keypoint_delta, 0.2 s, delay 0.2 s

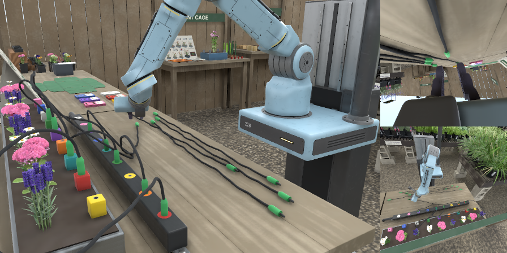R -167 300 1067, -12 72 68, -99 0 -17, 24. Base. Camera 352, 0 30 95, 100 0 0

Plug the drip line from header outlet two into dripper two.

R500508511496500500496500499
